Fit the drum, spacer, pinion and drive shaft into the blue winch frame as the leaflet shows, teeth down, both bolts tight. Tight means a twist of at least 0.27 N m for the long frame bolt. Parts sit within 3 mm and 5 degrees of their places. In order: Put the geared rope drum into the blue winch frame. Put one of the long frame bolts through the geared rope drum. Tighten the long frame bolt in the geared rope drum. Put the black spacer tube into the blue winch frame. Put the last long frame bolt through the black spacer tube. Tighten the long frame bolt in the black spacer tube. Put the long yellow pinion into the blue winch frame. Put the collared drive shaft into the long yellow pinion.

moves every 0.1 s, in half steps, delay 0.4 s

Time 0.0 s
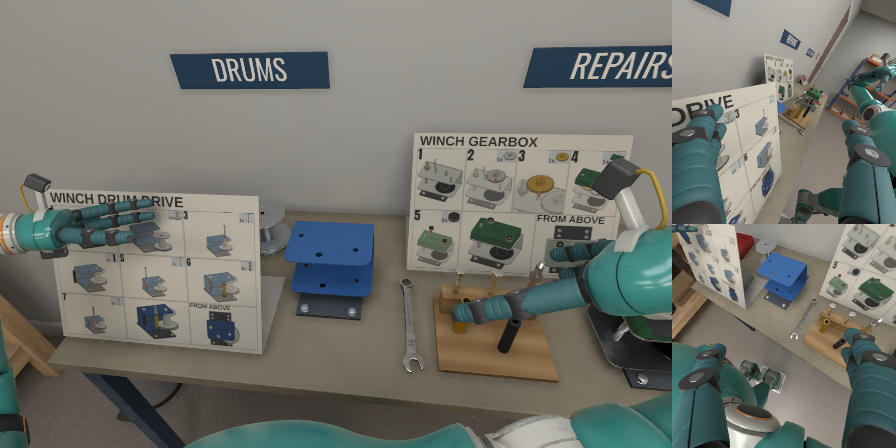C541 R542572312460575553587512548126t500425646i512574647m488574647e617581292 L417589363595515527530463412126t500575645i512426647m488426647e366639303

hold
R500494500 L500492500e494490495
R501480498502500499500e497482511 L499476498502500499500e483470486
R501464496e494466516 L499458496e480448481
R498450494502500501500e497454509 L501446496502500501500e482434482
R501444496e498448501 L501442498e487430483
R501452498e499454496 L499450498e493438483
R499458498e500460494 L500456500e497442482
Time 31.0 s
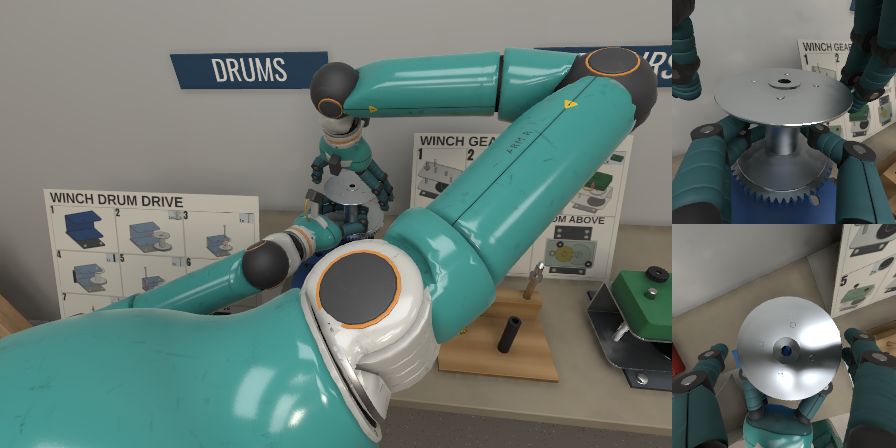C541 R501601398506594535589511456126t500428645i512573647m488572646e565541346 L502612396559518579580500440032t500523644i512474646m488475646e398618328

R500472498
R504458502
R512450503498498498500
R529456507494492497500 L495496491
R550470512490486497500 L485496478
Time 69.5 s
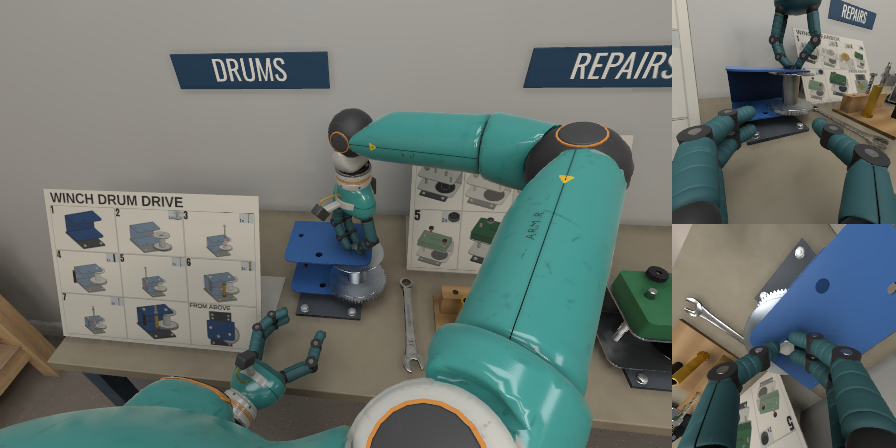C541 R503622383501600500438500578009t500487646i512513647m488513647e558554334 L476641348553500585585500447062t500540646i512461647m488461647e384651255

R500504500501610497500
R500504500500610500500
R500504500500612500500
R500504500500612500500e496492501
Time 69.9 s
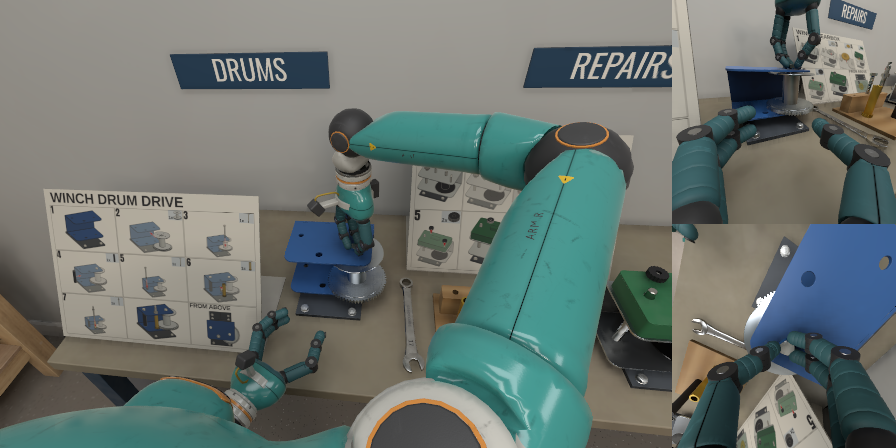C541 R502622383500600500466500594007t500488645i512512646m488513646e558554334 L476641348553500585585500447062t500540646i512461647m488461647e384651255

R500504500499612498500
R502504499499612498500
R502504499501612497500
R502504499501612497500
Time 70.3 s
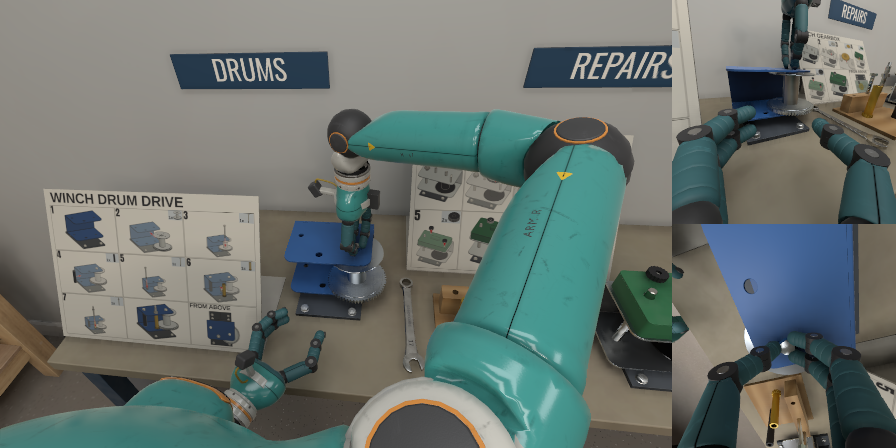C541 R502622383500600500545500590007t500489645i512512646m488512646e558553334 L476641348553500585585500447062t500540646i512461647m488461647e384651255

R504504499500612500500e497490499
R504504499500612500500
R503504497499612498500
R503504497499610498500
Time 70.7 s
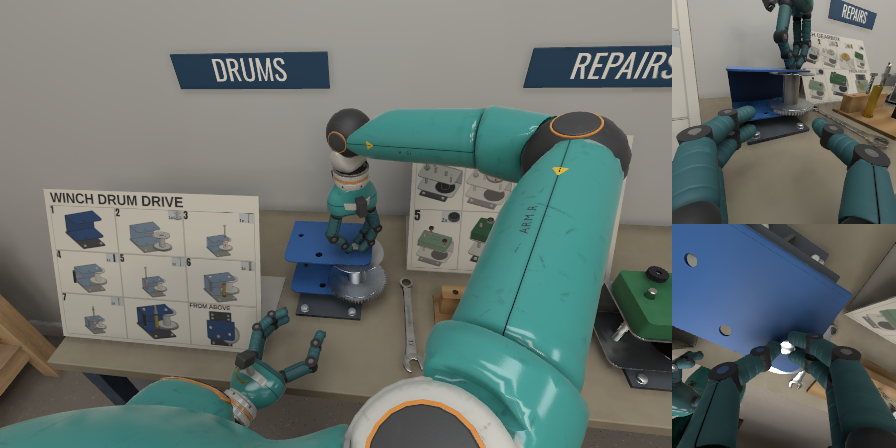C541 R501622383500600500596500529006t500489645i512512646m488512646e557551334 L476641348553500585585500447062t500540646i512461647m488461647e384651255

R503504497499612498500
R503504495499612498500e497488499
R503504495499612498500
R503504495497612499500
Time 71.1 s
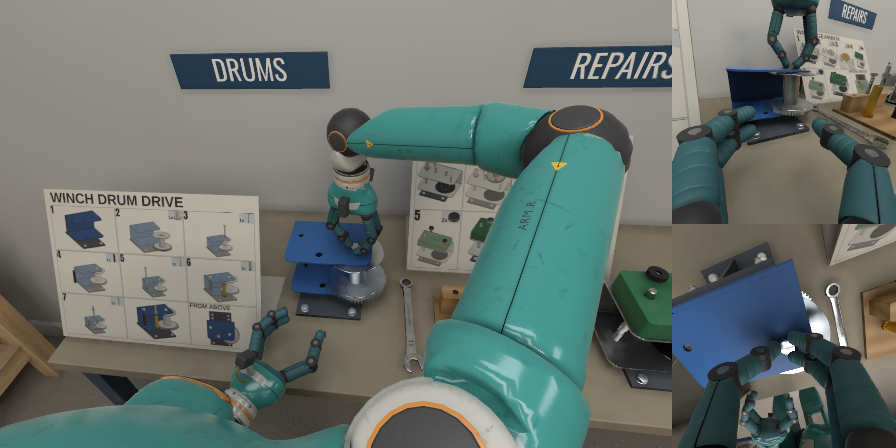C541 R501622384500600501587501450006t500488645i512512646m488511646e556550334 L476641348553500585585500447062t500540646i512461647m488461647e384651255

R503504495497610499500
R500504494497610499500e496490499
R500504494499612498500
R500504494499612498500
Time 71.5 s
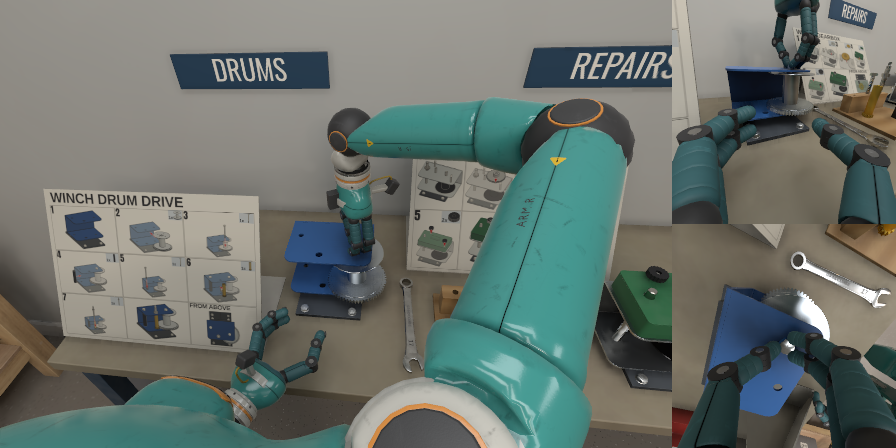C541 R502622384500600501523501403006t500488645i512512646m488511646e556548334 L476641348553500585585500447062t500540646i512461647m488461647e384651255

R500504494498610501500
R498504494498612501500e496488499
R498504494497612499500
R498504494499612498500
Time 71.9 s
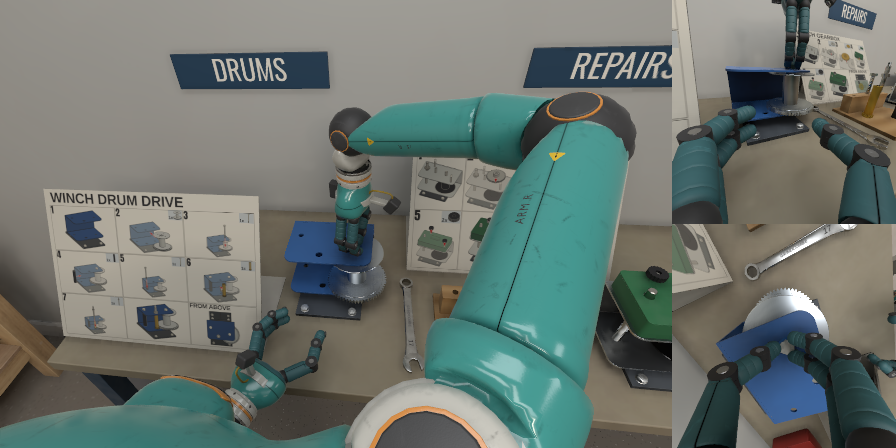C541 R503622384500600501445501417006t500488645i512512646m488511646e555546334 L476641348553500585585500447062t500540646i512461647m488461647e384650255

R499504496500604500500
R499504496500566500500
R497504499498526501500
R497504499
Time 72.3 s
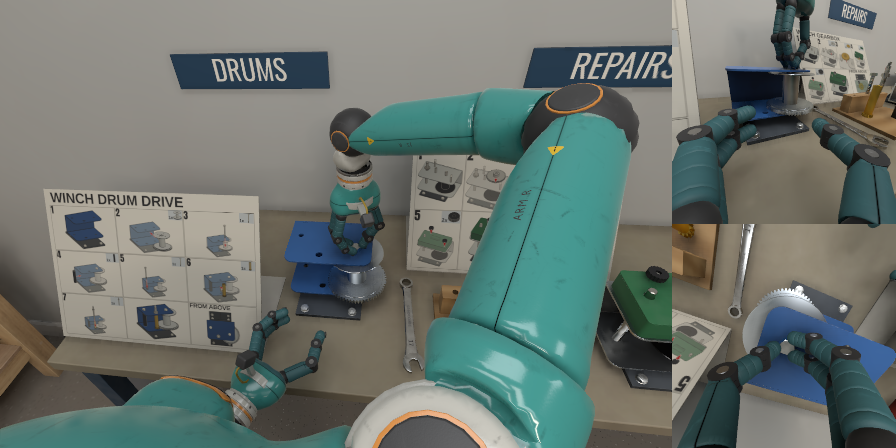C541 R503622384501600501402501483006t500488645i512512646m488511646e554544334 L476641348553500585585500447062t500540646i512461647m488461647e384650255

hold
Rt500508497i500495498m500495498
Rt500503499i500498499m500498499
Rt500499500i500501500m500501500
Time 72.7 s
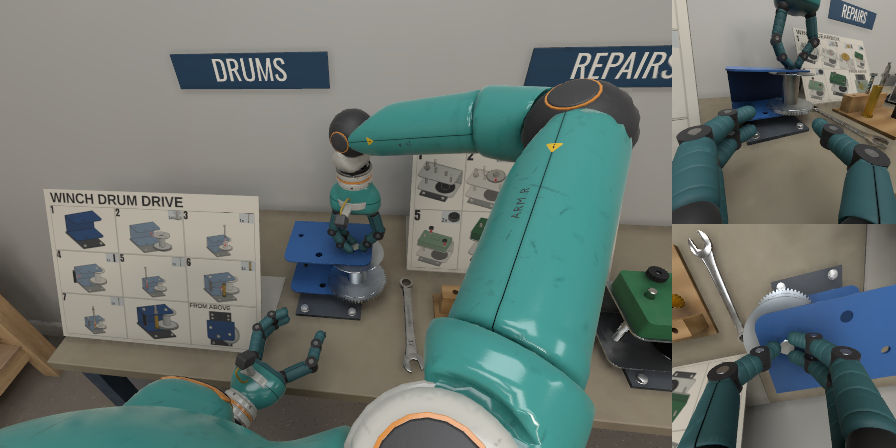C541 R503622383501600501405500531006t500488645i512512646m488511646e554543334 L476641348553500585585500447062t500540646i512461647m488461647e384650255

Rt500498500i500502500m500502500
Rt500496500i500503500m500504500
Rt500495500i500505500m500505500
Rt500493500i500507500m500507500
Rt500493501m500507501
Rt500494501i500504501m500506501
Rt500495501m500505501
R500504500500494500500
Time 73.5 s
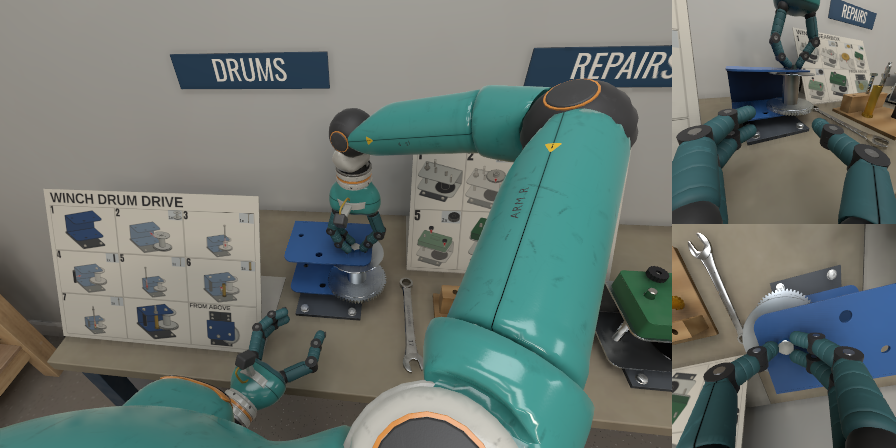C541 R503622383500600500405500531013t500485645i512515646m488514646e554543334 L476641348553500585585500447062t500540646i512461647m488461647e384650255

R500502500500456500500t500501500i500499500m500501500
R500500500498416501500t500507498i500496499m500496499
R500500500498398501500t500512496i500493498m500492498e501504502
R499500503501394502500t500511497i500493498m500492498
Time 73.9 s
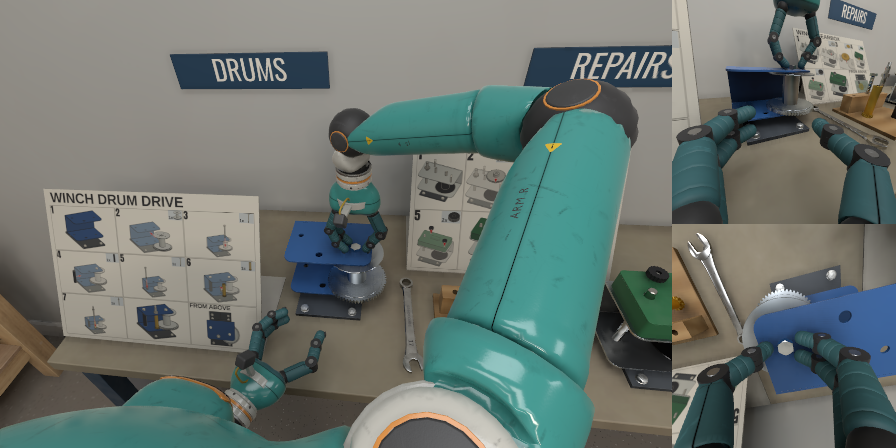C541 R503622383500600500405500532024t500479645i512520646m488519646e554543334 L476641348553500585585500447062t500540646i512461647m488461647e384650255

R498500501501392502500t500496502i500502501m500502501
R496498501500392500500t500493503
R496500501498392501500t500492503
R498502501498394501500t500497501
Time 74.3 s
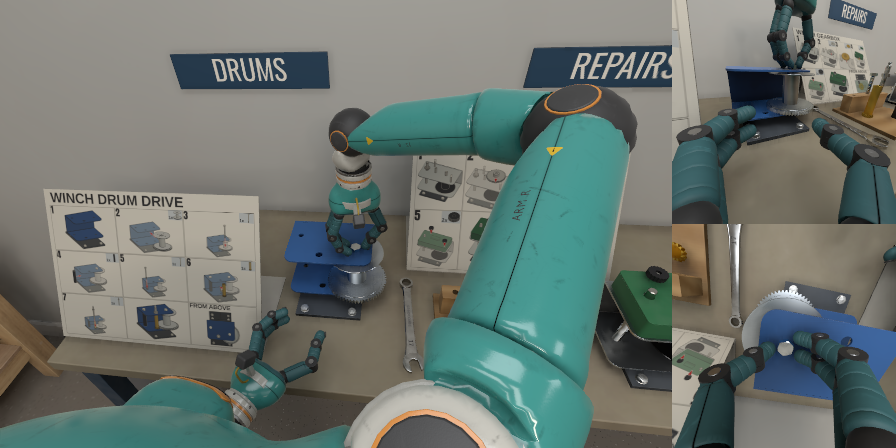C541 R503622383501600500402500480016t500484644i512517646m488517645e554544334 L476641348553500585585500447062t500540646i512461647m488461647e384651255

R500502500501394502500e502504499
R499502498501394502500t500501499
R497502499498392501500
R497502499498392501500
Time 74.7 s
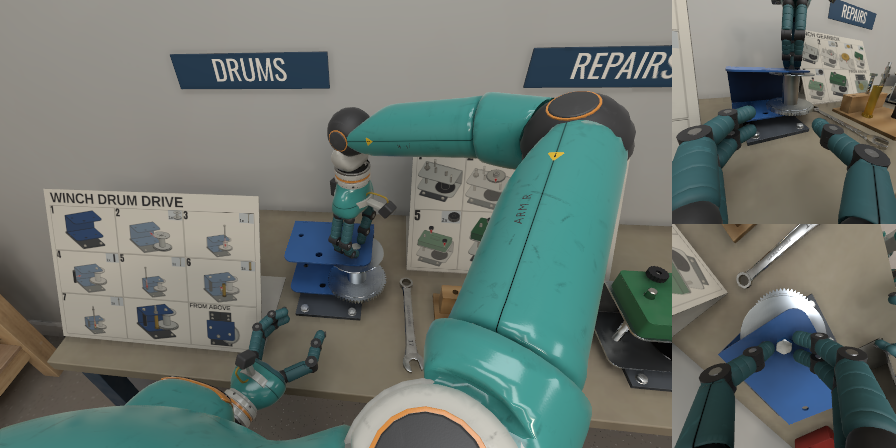C541 R502622383501600500447500415021t500480646i512518646m488518646e555546334 L476641348553500585585500447062t500540646i512461647m488461647e384651255

R499500498500392500500
R499500498501394502500e502502499
R500500500498392501500
R500500500500392500500
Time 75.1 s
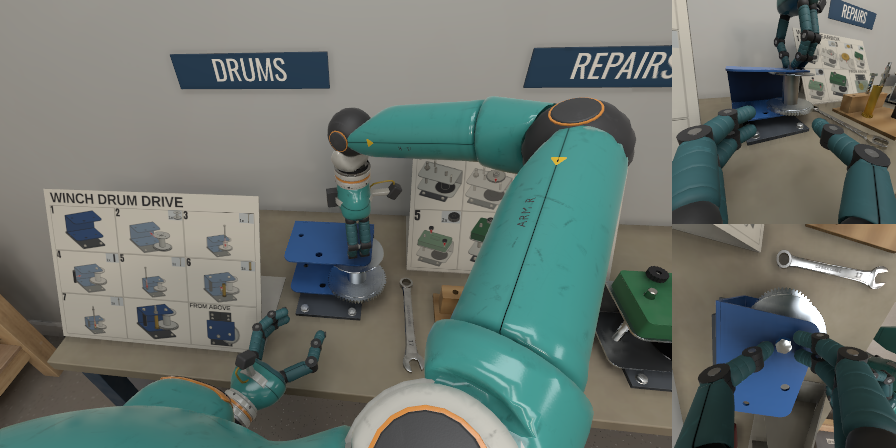C541 R502622383500600500524500403022t500480645i512518646m488519646e556548334 L476641348553500585585500447062t500540646i512461647m488461647e384650255

R499500498501394502500
R501500497499394503500
R502500499498392501500e502502499
R502500499500392500500
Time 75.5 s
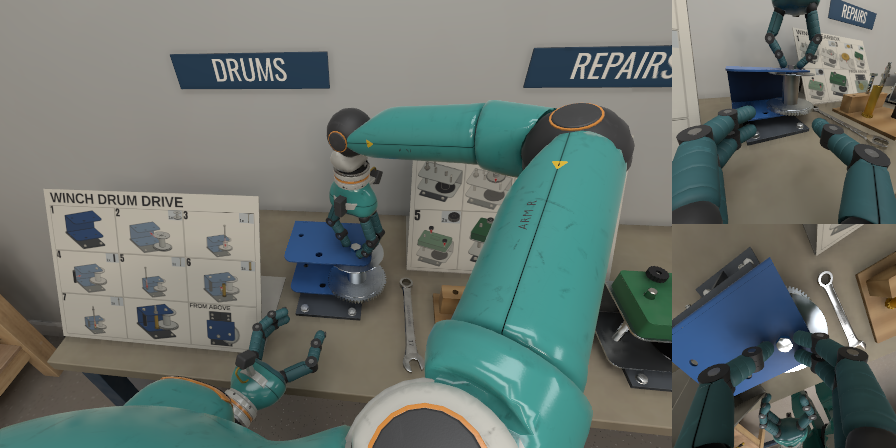C541 R502622383501600500587500450022t500480645i512518646m488519646e556549334 L476641348553500585585500447062t500540646i512461647m488461647e384651255

R499500498500392500500
R502500499498394501500
R502500499498392501500
R503500501501392502500e502504499
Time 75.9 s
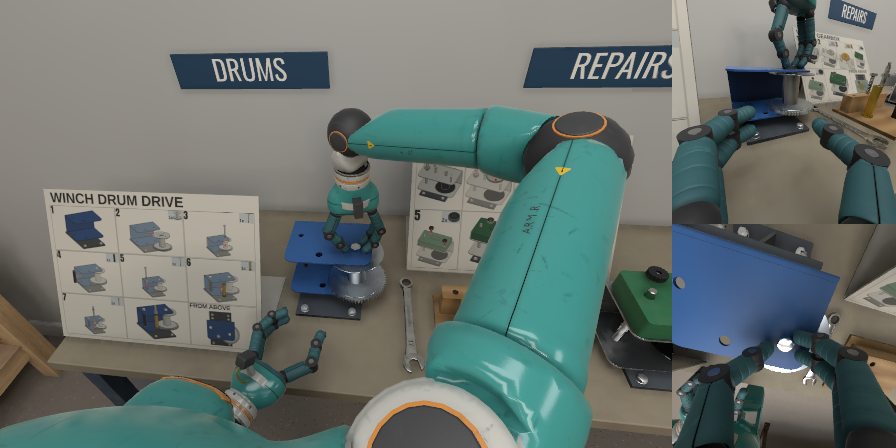C541 R502622383500600500596500528022t500480645i512518646m488519646e557551334 L476641348553500585585500447062t500540646i512461647m488461647e384651255

R503500501501394502500
R502500499498402501500
R500500500498438501500
R498500501500478500500
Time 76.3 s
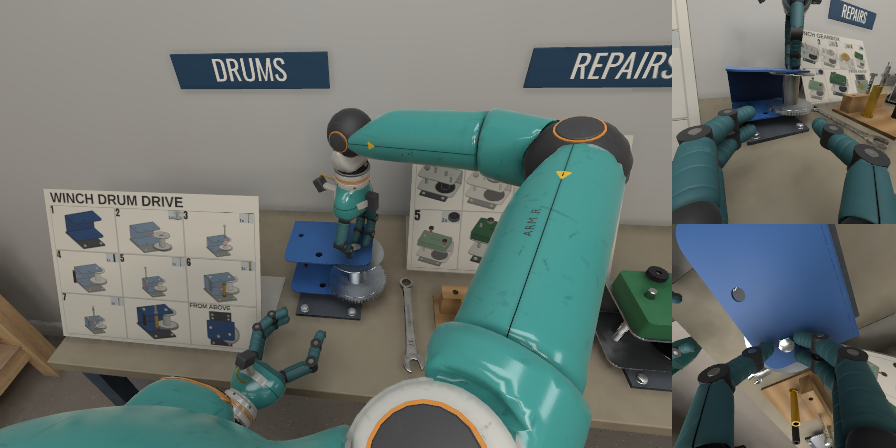C541 R502622382501600500546500589022t500480645i512518646m488519646e557553334 L476641348553500585585500447062t500540646i512461647m488461647e384651255

R500500500
R500500500500500500500
hold
R500500500t500504500i500496500m500496500
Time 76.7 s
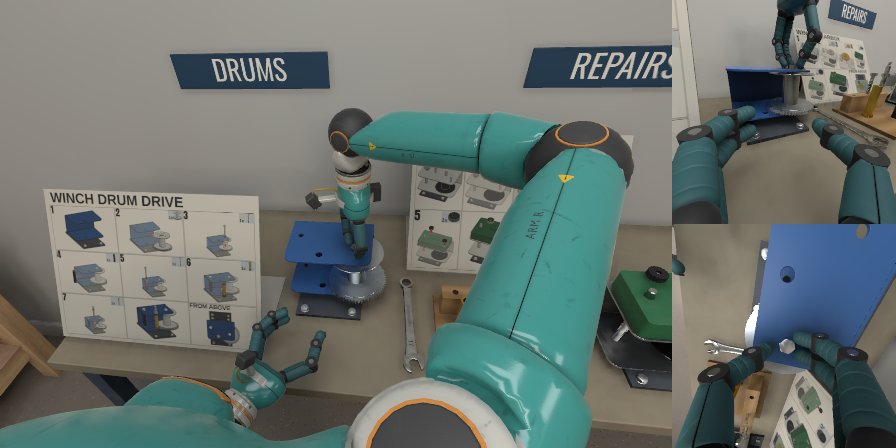C541 R502622383500600500482500598022t500480645i512518646m488519646e558554334 L476641348553500585585500447062t500540646i512461647m488461647e384651255

R500502500500492500500i500495500
R500504500500484500500t500504500m500495500
R500504500500488500500t500504500i500495500m500495500
Rt500504500i500495500m500495500
Rt500504500i500495500m500501500
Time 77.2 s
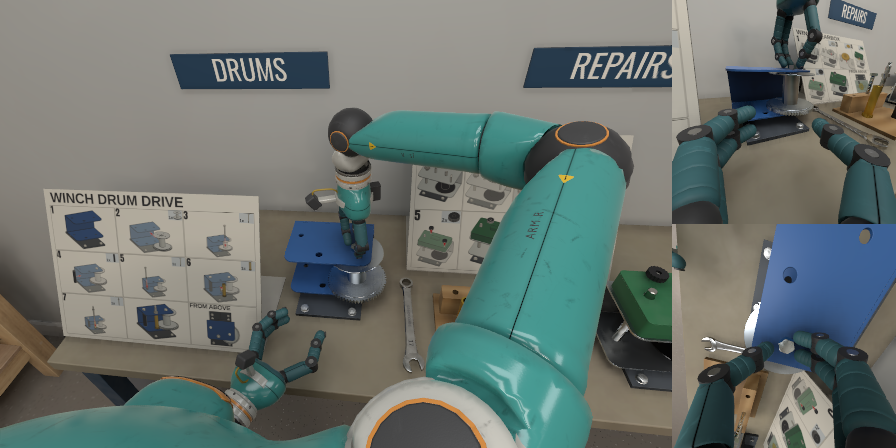C541 R502622383500600500480500598021t500481645i512518647m488519646e558554334 L476641348553500585585500447062t500540646i512461647m488461647e384651255

R501504497500506500500t500501499i500499499m500499499
R501504497500542500500t500505497i500497498m500495498e498492501
R501504497499580498500t500509496i500494497m500491497
R500502500499600498500t500509496i500493497m500491497
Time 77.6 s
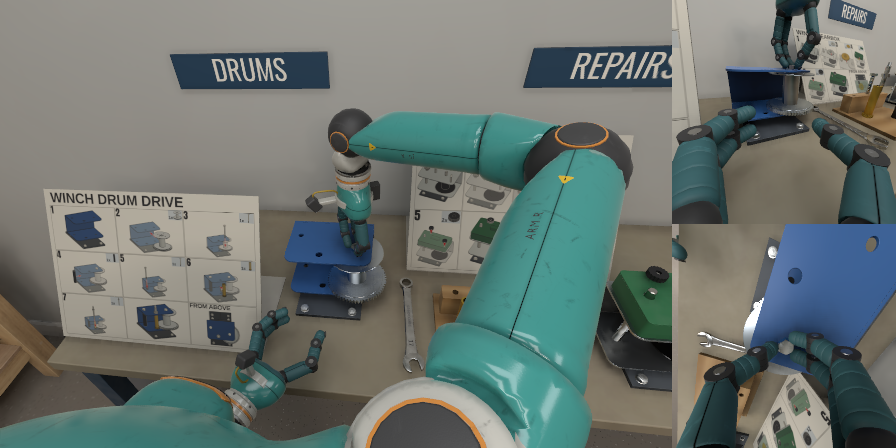C541 R502622383500600501472500596011t500486645i512513647m488514647e558554334 L476641348553500585585500447062t500540646i512461647m488461647e384651255

R500502500500604500500
R502502499500604500500t500508497m500493498
R502502499499602498500e497490499
R502502499499602498500
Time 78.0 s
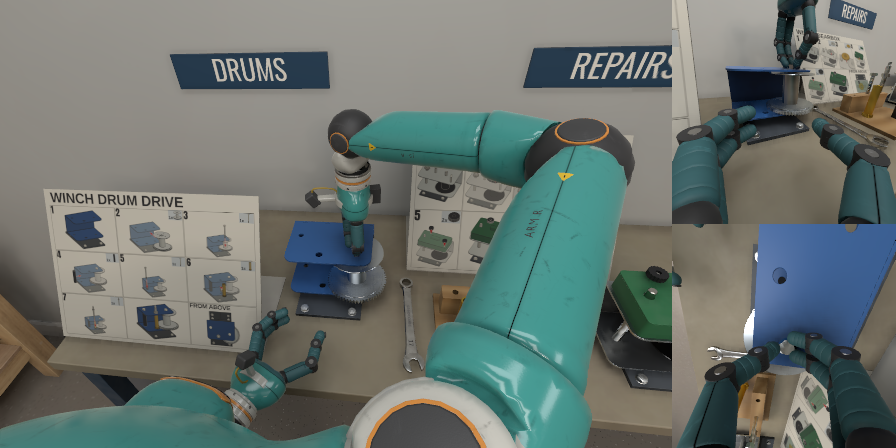C541 R502622383501600500511499599007t500488644i512512646m488512646e557553334 L476641348553500585585500447062t500540646i512461647m488461647e384651255

R501502497499602498500
R501502497500604500500
R501502497501602497500
R501502497499602498500e496492501
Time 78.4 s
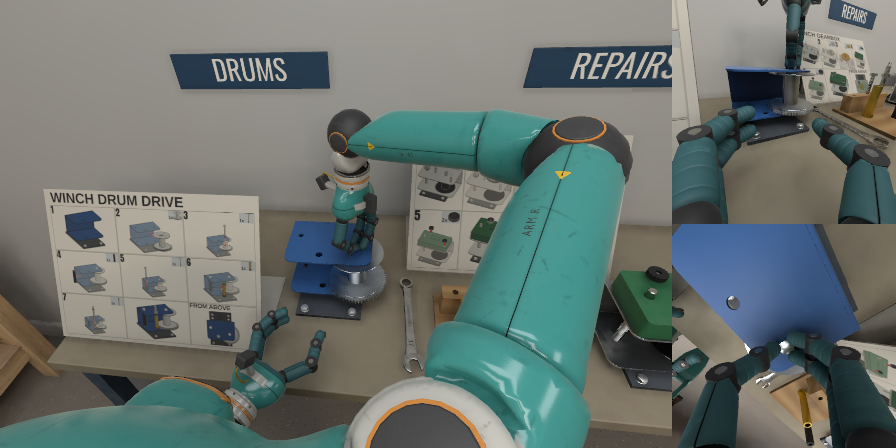C541 R502622383500600500571500570007t500488644i512511646m488512646e557552334 L476641348553500585585500447062t500540646i512461647m488461647e384651255

R501502497499602498500
R503502497499602498500
R503502497499602498500
R503502495499602498500e497488499
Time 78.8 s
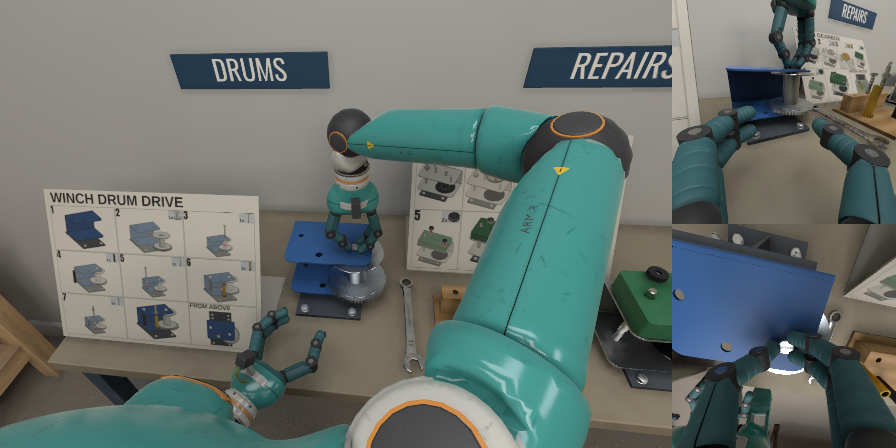C541 R502622383500600501600500500007t500488645i512511646m488511646e557551334 L476641348553500585585500447062t500540646i512461647m488461647e384650255

R501502496499602498500
R501502496499602498500
R501502496500602500500
R501502496500602500500
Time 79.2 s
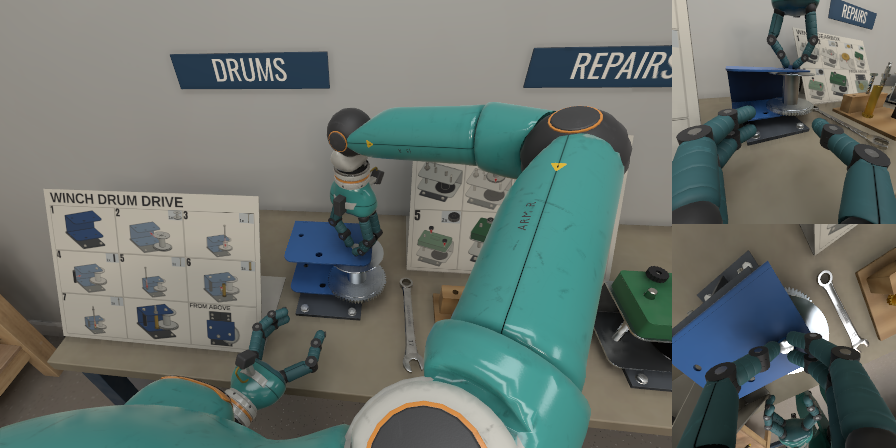C541 R502622384500600500572500431007t500487645i512511646m488511646e556550334 L476641348553500585585500447062t500540646i512461647m488461647e384651255

R501502496499602498500e496488499
R501502496499602498500
R501502496500602500500
R501502496500602500500
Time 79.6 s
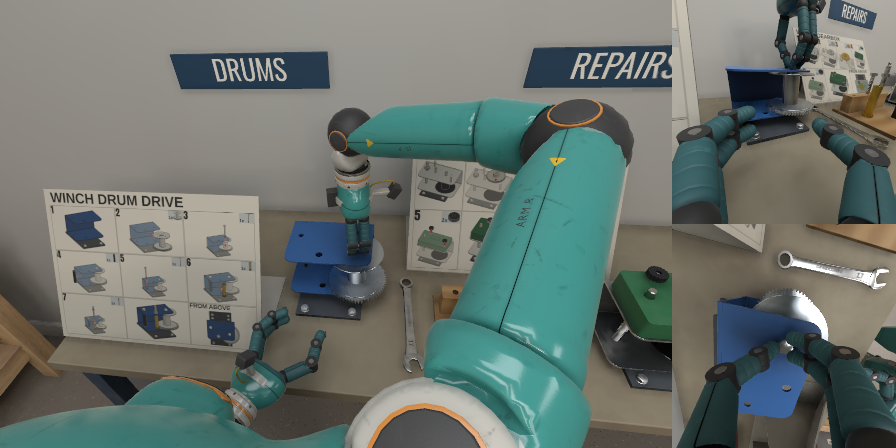C541 R502622384500600501504501400007t500487645i512510645m488510646e556548334 L476641348553500585585500447062t500540646i512461647m488461647e384651255

R501502496498596501500t500510496i500496499m500495498
R499502496498558501500
hold
R499502498500504500500
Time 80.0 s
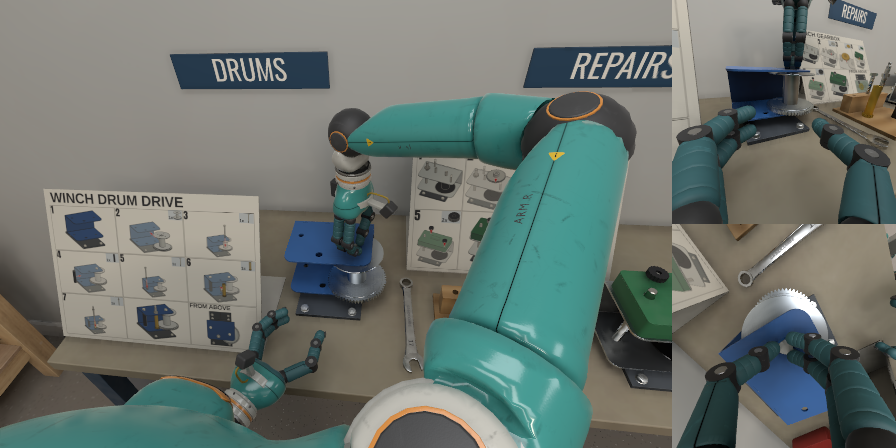C541 R503622384500600501433501425006t500487645i512510645m488511646e555546334 L476641348553500585585500447062t500540646i512461647m488461647e384651255

hold
hold
Rt500507497i500497499m500495498
Rt500502499i500499500m500498499
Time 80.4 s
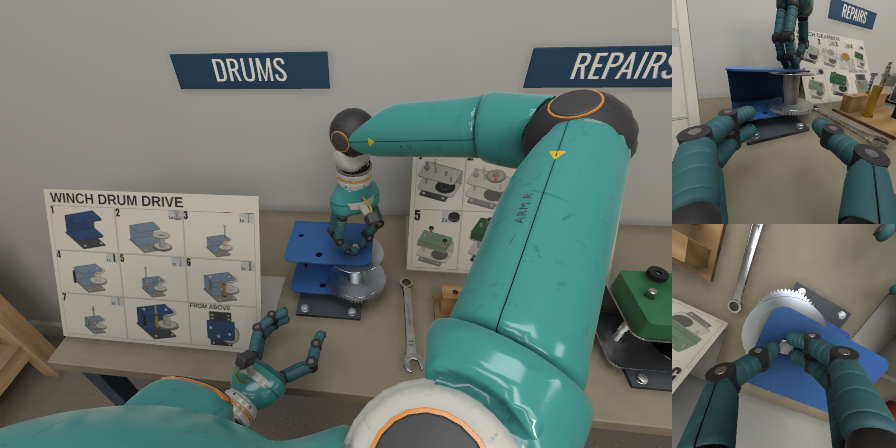C541 R503622384500600501407500462007t500487645i512510645m488511646e555545334 L476641348553500585585500447062t500540646i512461647m488461647e384651255

Rt500499500i500501500m500501500
Rt500498500i500502500m500502500
Rt500497500i500504500m500503500
Rt500496500i500505500m500505500
Rt500493500i500510501m500508500
Rt500492501i500510501m500508501
Rt500493501i500506501m500507501
Rt500494501m500506501
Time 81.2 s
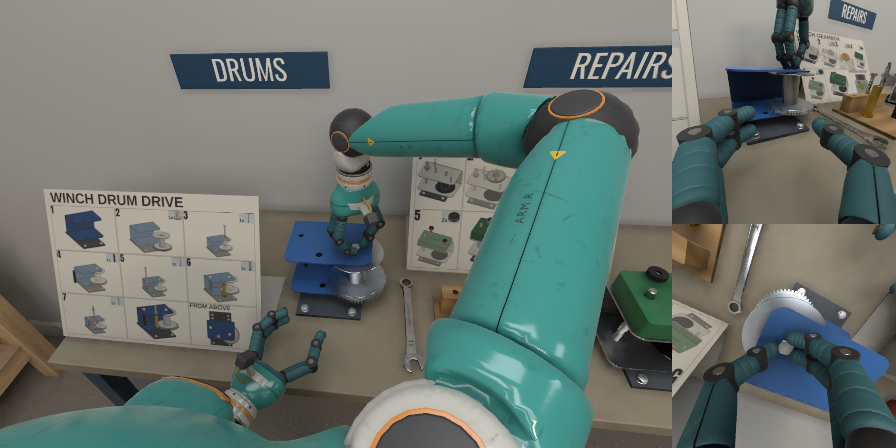C541 R503622383500600501407500463010t500485645i512511645m488513646e555545334 L476641348553500585585500447062t500540646i512461647m488461647e384651255

R500502500500492500500e494494502
R500500500498460501500t500501500i500499500m500499500
R498498501498426501500t500507498i500496499m500495499
R498496501500410500500t500512497i500493498m500491498
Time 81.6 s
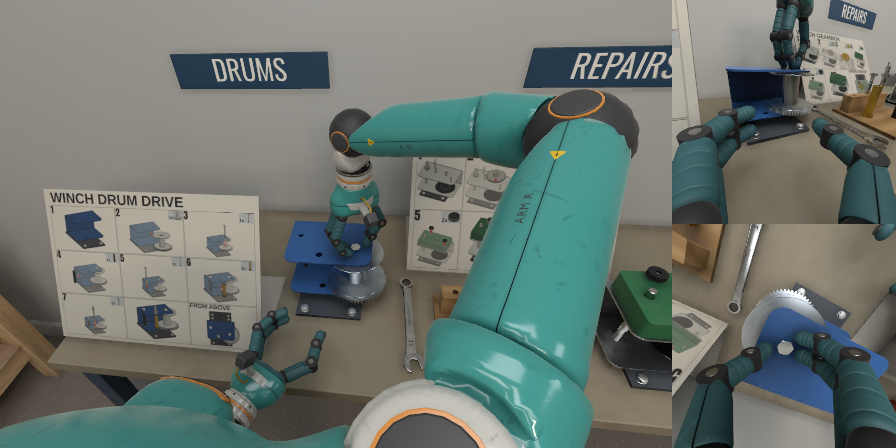C541 R503622383500600501407500463025t500478645i512521646m488520646e555545334 L476641348553500585585500447062t500540646i512461647m488461647e384651255

R498496501500408500500t500511497i500493498m500492498
R500498500500408500500t500497502i500503501m500502501
R498498501500408500500
R500498500498408501500t500491503e502502499
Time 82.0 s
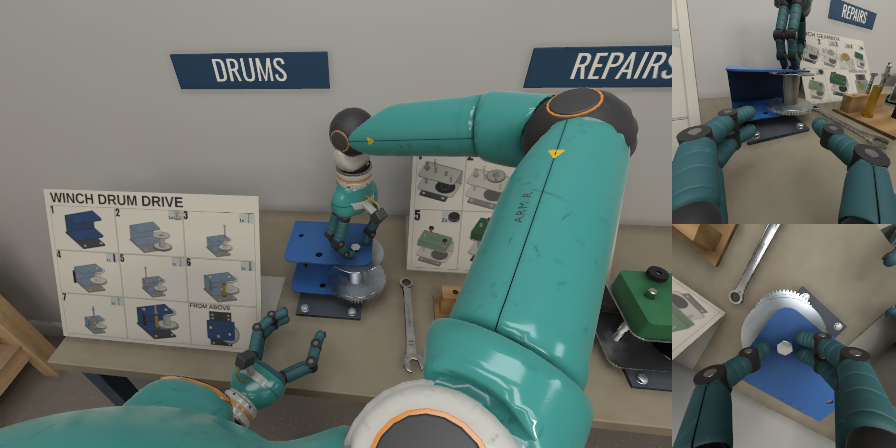C541 R503622383500600500422500438026t500478645i512520646m488521646e555545334 L476641348553500585585500447062t500540646i512461647m488461647e384650255

R498498501499408503500t500496501
R498498501501406502500t500499500
R500498500500408500500
R499498498500408500500
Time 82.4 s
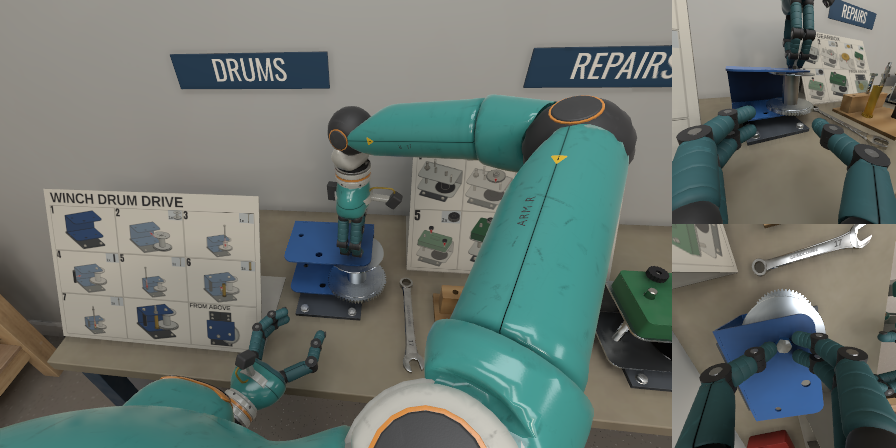C541 R502621383501600500479501402020t500482645i512518646m488518646e556547334 L476641348553500585585500447062t500540646i512461647m488461647e384650255

R499498498498414501500e500500500
R500498500500446500500
R498498501500480500500
hold
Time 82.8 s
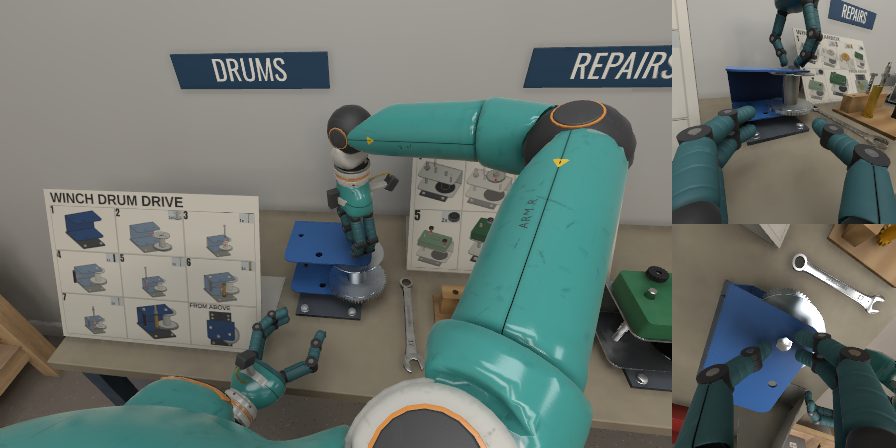C541 R502621383500600500547500412025t500478646i512520646m488520646e556548334 L476641348553500585585500447062t500540646i512461647m488461647e384650255

hold
R500506500501460502500t500501500
R501512502501424502500t500504498i500497499m500498499
R501514502501444502500t500502500i500498500m500499500
